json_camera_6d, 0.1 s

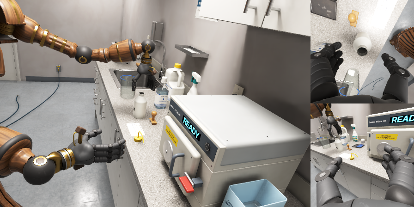R -161 126 744, 63 -22 75, 76 36 -54, 104, tips 0 -61 145, 23 60 146, 0 60 147, -23 59 147. L -70 -91 1230, -13 90 41, -85 11 -52, 100, tips 0 60 145, 23 -58 146, 0 -58 147, -23 -58 147. Camera 626, 14 -90 -41
{"right": {"position": [-0.161, 0.126, 0.744], "rotation": [0.152, -0.906, -0.395, 0.762, 0.362, -0.537], "gripper": 0.104, "thumb": [0.000, -0.061, 0.145], "index": [0.023, 0.060, 0.146], "middle": [0.000, 0.060, 0.147], "ring": [-0.023, 0.059, 0.147]}, "left": {"position": [-0.070, -0.091, 1.230], "rotation": [0.516, 0.416, -0.749, -0.847, 0.113, -0.520], "gripper": 0.100, "thumb": [0.000, 0.060, 0.145], "index": [0.023, -0.058, 0.146], "middle": [0.000, -0.058, 0.147], "ring": [-0.023, -0.058, 0.147]}}

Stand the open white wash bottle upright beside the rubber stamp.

{"right": {"position": [-0.159, 0.127, 0.745], "rotation": [0.153, -0.906, -0.396, 0.762, 0.363, -0.536], "gripper": 0.104, "thumb": [0.000, -0.062, 0.145], "index": [0.023, 0.060, 0.146], "middle": [0.000, 0.060, 0.146], "ring": [-0.023, 0.059, 0.146]}, "left": {"position": [-0.052, -0.107, 1.185], "rotation": [0.514, 0.418, -0.749, -0.847, 0.108, -0.521], "gripper": 0.100, "thumb": [0.000, 0.059, 0.145], "index": [0.023, -0.058, 0.146], "middle": [0.000, -0.059, 0.147], "ring": [-0.023, -0.058, 0.147]}}
